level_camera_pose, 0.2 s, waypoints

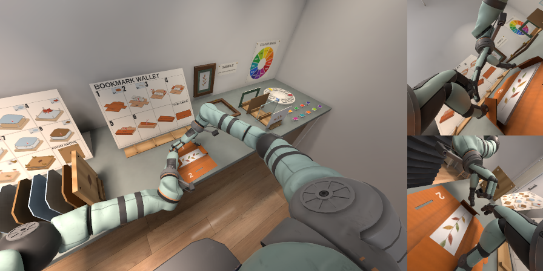R -48 551 431, -9 99 -10, -83 -13 -54, 81, tips 14 -31 88, 18 110 89, 3 111 91. L -90 525 378, -8 72 69, 8 69 -72, 1, tips 13 -15 104, 16 -27 66, 5 -30 61. Base. Camera 578, 4 72 70, 100 -6 0
R488638358491599490417487446081t500500500i500500500m500500500 L477631344492572569508569428001t500500500i500500500m500500500 B500500500

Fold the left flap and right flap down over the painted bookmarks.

R489641358501600495417498445081t499500501 Lm500501500
